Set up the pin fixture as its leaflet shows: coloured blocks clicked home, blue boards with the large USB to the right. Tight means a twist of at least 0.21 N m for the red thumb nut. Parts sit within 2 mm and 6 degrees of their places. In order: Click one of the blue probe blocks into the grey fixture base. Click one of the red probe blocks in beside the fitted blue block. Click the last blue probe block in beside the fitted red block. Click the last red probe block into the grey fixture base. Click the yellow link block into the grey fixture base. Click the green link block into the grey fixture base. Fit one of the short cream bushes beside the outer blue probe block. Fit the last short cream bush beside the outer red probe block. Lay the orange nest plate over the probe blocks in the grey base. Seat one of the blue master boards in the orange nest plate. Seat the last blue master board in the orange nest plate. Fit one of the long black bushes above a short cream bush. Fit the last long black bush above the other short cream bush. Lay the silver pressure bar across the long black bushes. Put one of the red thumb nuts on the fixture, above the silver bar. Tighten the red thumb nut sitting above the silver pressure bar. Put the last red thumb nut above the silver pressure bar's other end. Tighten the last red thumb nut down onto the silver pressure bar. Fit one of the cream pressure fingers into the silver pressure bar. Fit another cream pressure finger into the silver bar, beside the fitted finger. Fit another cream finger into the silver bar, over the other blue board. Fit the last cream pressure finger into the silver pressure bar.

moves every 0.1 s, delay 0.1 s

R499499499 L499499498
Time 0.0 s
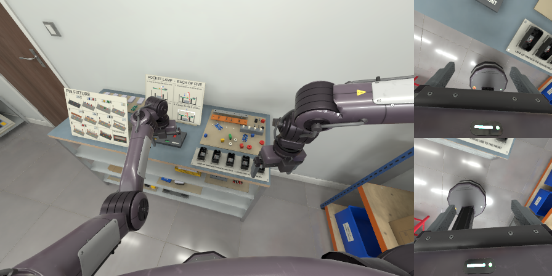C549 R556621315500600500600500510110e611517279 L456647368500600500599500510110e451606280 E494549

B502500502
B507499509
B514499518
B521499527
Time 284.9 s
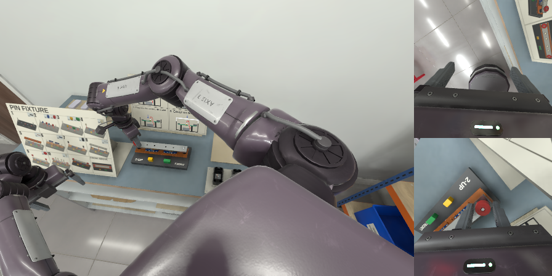C552 R421650361500600500429500570038e485552331 L374647299500600500565500576110e432606231 E451552

hold
hold
hold
hold
hold
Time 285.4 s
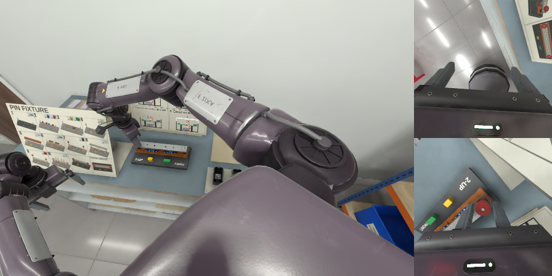C552 R421650360500600500430500571038e485552331 L374647299500600500565500576110e432606231 E451552

R502499499
hold
hold
hold
R502499499500503500500
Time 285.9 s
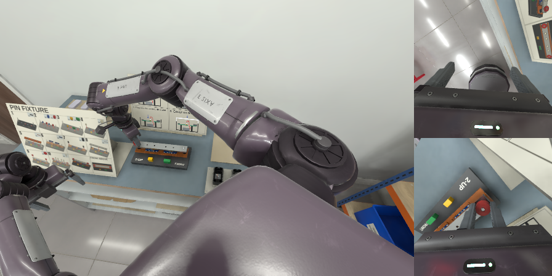C552 R421650361500600500430500571027e485552331 L374647299500600500565500576110e432606231 E451552

R502499499500521500500
R502499499500540500500
R502499498500548500500
R502499498500550500500
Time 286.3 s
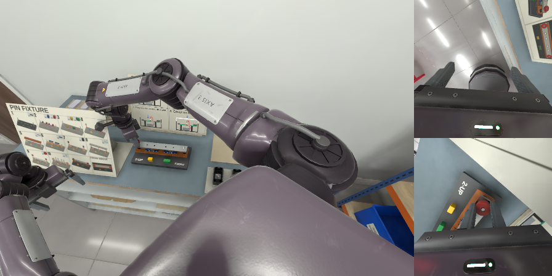C552 R421650361500600500463500593027e485556331 L374647299500600500565500576110e431606231 E451552

R502499498500550500500
R502499498500549500500
R502499498500549500500
R502499498500546501500
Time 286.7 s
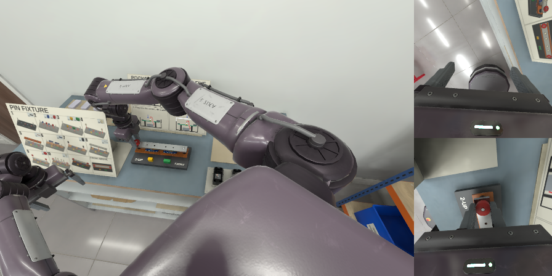C552 R421651361500600500537500593027e485560330 L374647299500600500565500576110e431606231 E451552

R502499498500529500500
R502499498500510500500
hold
hold
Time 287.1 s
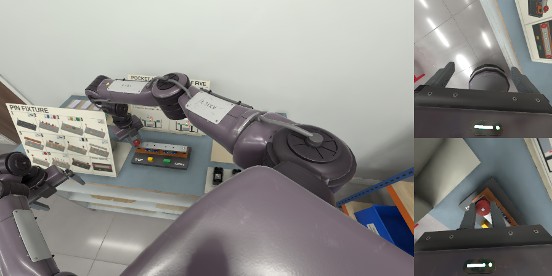C552 R421651361500600500567500574027e485561330 L374647299500600500565500576110e431606231 E451552

R502499498501500500511
hold
hold
hold
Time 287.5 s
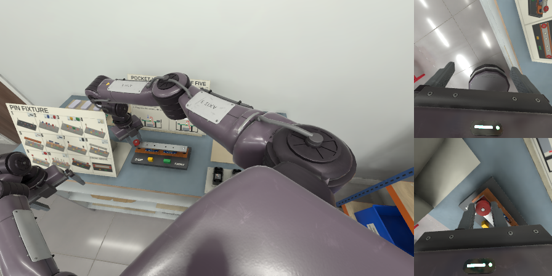C552 R421651361500600500567500574037e485561330 L374647299500600500565500576110e431606231 E451552

R503499497
hold
R503499498500488500500
R503499498500468500500
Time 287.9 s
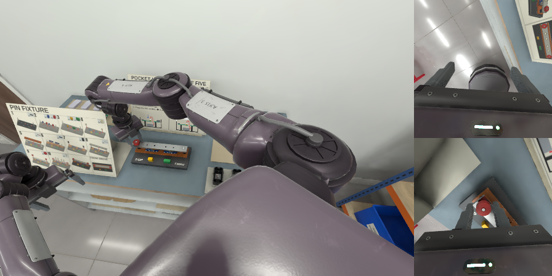C552 R421651361500600500565499576038e485561330 L374647299500600500565500576110e432606231 E451552

R502499498500455500500e496493498
R503498498500451500500
R503498498500451500500
R503499498500451500500
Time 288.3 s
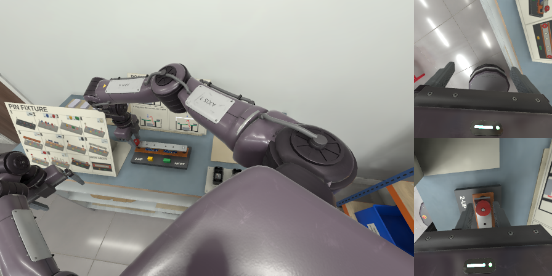C552 R421650361500600500504500600038e486557331 L375646299500600500565500576110e432606232 E451552

R502499498500450500500
R502499498500450500500
R502499498500462500500
R502499498500482500500
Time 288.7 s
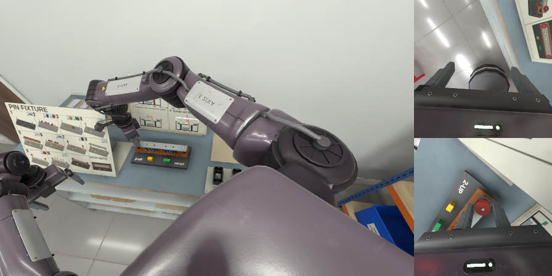C552 R421650361500600500436500577038e486553331 L375646299500600500565500576110e432606232 E451552

hold
R502499499
R502499499500500500462
hold
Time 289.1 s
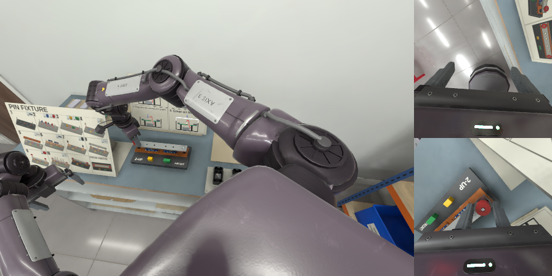C552 R421650361500600500429500571038e486552331 L374646299500600500565500576110e432606232 E451552

hold
hold
hold
hold
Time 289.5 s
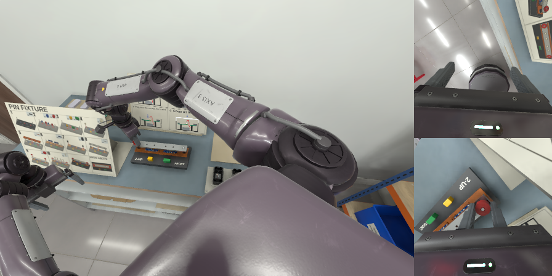C552 R421650361500600500429500571027e485552331 L374646299500600500565500576110e432606232 E451552

hold
hold
R502499498500512500500
R502499498500532500500
R502499498500545500500
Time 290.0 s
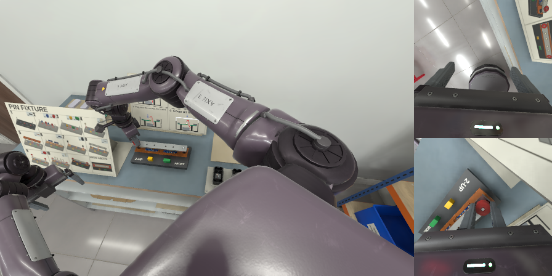C552 R421650361500600500447500585027e486554331 L374646299500600500565500576110e432606232 E451552

R502499498500549500500
R502499498500550500500e496509493
R502499498501550500500
R502499498501550500500
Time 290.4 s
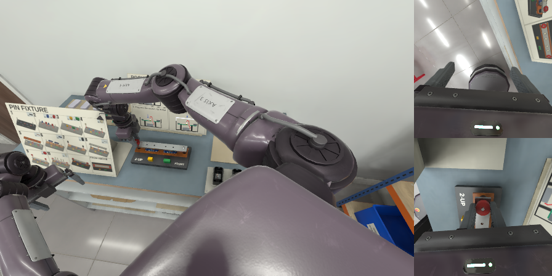C552 R421650361500600500510500600027e486557331 L374647299500600500565500576110e432606231 E451552

R502499498500550500500
R502499498500538500500
R502499498500518500500
hold
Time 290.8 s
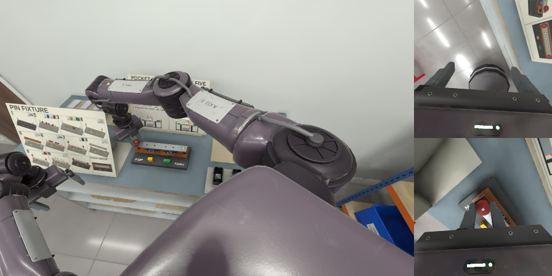C552 R421650361500600500566500575027e485561330 L374647299500600500565500576110e431606232 E451552

hold
R502499498500499500511
hold
hold
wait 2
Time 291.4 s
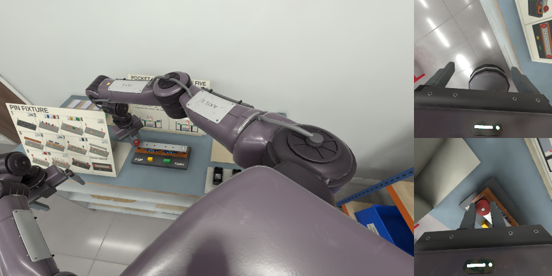C552 R421650361500600500567500574029e485561330 L374647299500600500565500576110e431606232 E451552

hold
R503499497501497500500
R503499497501479500500e496496498
R503499498500460500500
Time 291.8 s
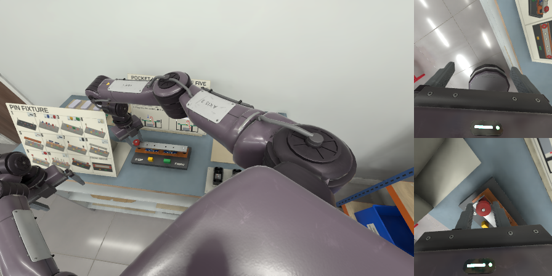C552 R421651361500600500563500578038e486560331 L374647299500600500565500576110e432606231 E451552

R502498498500452500500
R502499498500450500500
R502499498500450500500
R502499498500450500500
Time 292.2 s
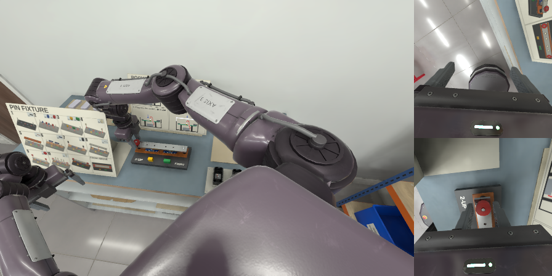C552 R421651361500600500504500600038e486557331 L375647299500600500565500576110e432606231 E451552

R502499498500450500500e495490495
R503499498500454500500
R503498499500472500500
R502499499500491500500
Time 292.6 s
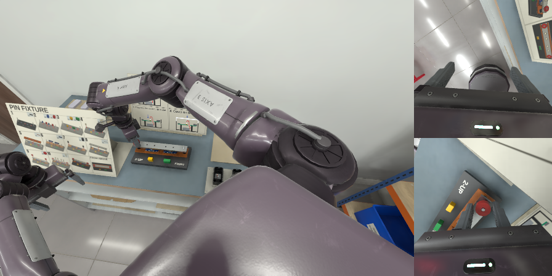C552 R421651360500600500436500576038e485552331 L374647299500600500565500576110e432606231 E451552

hold
R502499498500500500462
R502499498
hold
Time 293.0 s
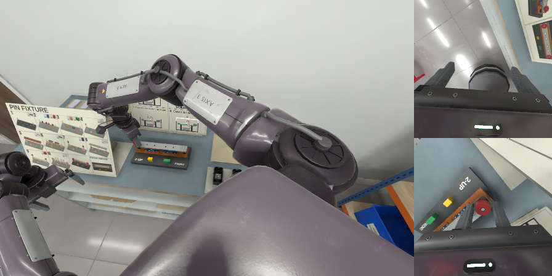C552 R421650361500600500429500571038e485552331 L374647299500600500565500576110e432606231 E451552

hold
hold
hold
R502499498500504500500
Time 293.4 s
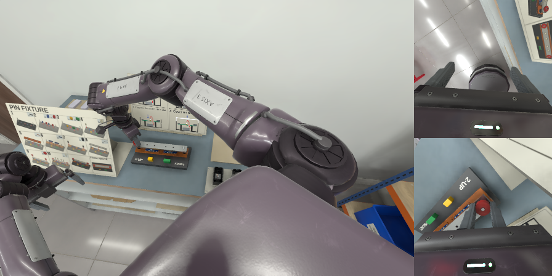C552 R421650361500600500429500571027e485552331 L374647299500600500565500576110e432606231 E451552

R502499498500521500500
R502499498501540500500
R502499498501548500500
R502499498500550500500
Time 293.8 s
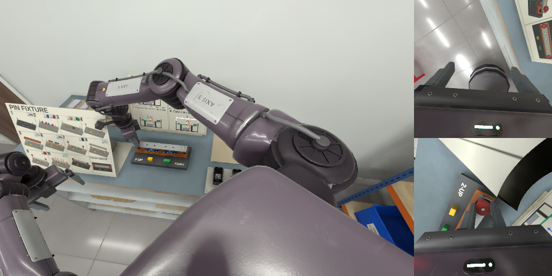C552 R421650360500600500472500596027e485555331 L374647299500600500565500576110e432606231 E451552

R502499498500550500500
R502499498501550500500
R501499498501550500500
R502499498500546500500
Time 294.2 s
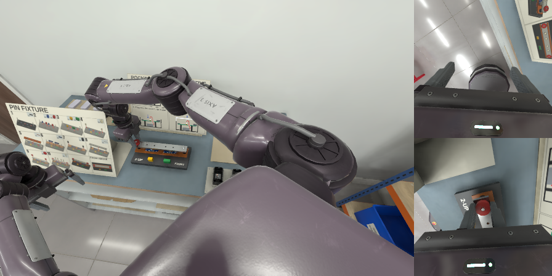C552 R421651361500600500537500593027e485559331 L374647299500600500565500576110e432606231 E451552

R502499498500529500500
hold
hold
hold
